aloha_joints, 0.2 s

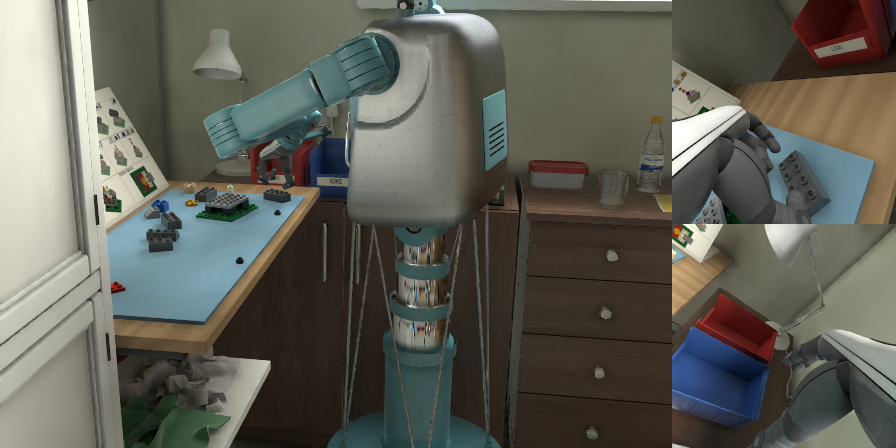R joints -9 59 65 131 82 -109 13, 300 -468 284, 0 0 -100, 100 0 0, 96, tips 15 -12 123, 21 106 124, 4 106 125. L joints 68 14 -93 112 24 -88 86, 405 -33 38, 0 0 -100, -97 23 0, 33, tips 15 -14 109, 15 -80 110, 6 -43 74. Torso joints 333. Base. Camera -590 1696 557, 41 -86 -29, -90 -43 0
[1.194, 0.242, -1.627, 1.955, 0.427, -1.539, 1.494, 0.34, 0.015, -0.014, 0.109, 0.015, -0.080, 0.110, 0.006, -0.043, 0.074, -0.159, 1.035, 1.143, 2.280, 1.424, -1.895, 0.221, 1.00, 0.015, -0.012, 0.123, 0.021, 0.106, 0.124, 0.004, 0.106, 0.125, 0.333, 0.000, 0.000, 0.000]

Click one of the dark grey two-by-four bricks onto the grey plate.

[1.183, 0.250, -1.638, 1.965, 0.412, -1.533, 1.495, 0.34, 0.015, -0.014, 0.109, 0.015, -0.080, 0.110, 0.006, -0.043, 0.075, -0.159, 1.035, 1.143, 2.280, 1.424, -1.895, 0.221, 1.00, 0.015, -0.012, 0.123, 0.021, 0.106, 0.124, 0.004, 0.106, 0.125, 0.333, 0.000, 0.000, 0.000]
